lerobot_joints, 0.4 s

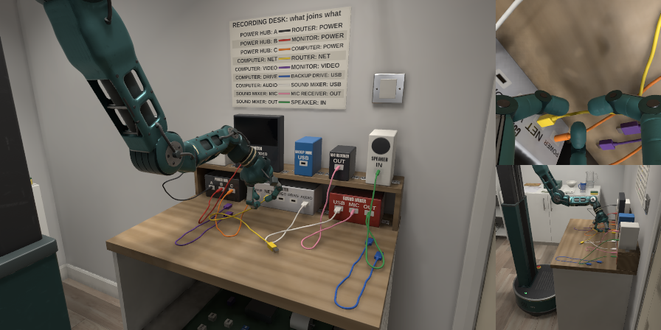R joints 0 20 73 -39 -61 -105, 590 -60 54, 28 1 -96, -48 87 -13, 25, tips 0 -21 137, 18 10 137, -18 10 137. Torso joints 761. Base. Camera -258 -480 430, 85 46 -26, 47 -88 -2
{"j1.pos": 0.1, "j2.pos": 20.0, "j3.pos": 73.4, "j4.pos": -39.0, "j5.pos": -61.3, "j6.pos": -105.3, "grip.pos": 17, "thumb_x.pos": 0.0, "thumb_y.pos": -20.8, "thumb_z.pos": 136.8, "index_x.pos": 18.0, "index_y.pos": 10.4, "index_z.pos": 136.9, "middle_x.pos": -18.1, "middle_y.pos": 10.4, "middle_z.pos": 136.7, "t1.pos": 760.9, "forward.pos": 0.0, "left.pos": 0.0, "turn_left.pos": 0.0}

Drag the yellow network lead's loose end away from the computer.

{"j1.pos": 0.4, "j2.pos": 18.6, "j3.pos": 75.5, "j4.pos": -38.5, "j5.pos": -61.7, "j6.pos": -106.1, "grip.pos": 17, "thumb_x.pos": 0.0, "thumb_y.pos": -21.4, "thumb_z.pos": 136.6, "index_x.pos": 17.5, "index_y.pos": 10.7, "index_z.pos": 136.8, "middle_x.pos": -18.7, "middle_y.pos": 10.5, "middle_z.pos": 137.0, "t1.pos": 760.9, "forward.pos": -0.1, "left.pos": 0.0, "turn_left.pos": 0.0}
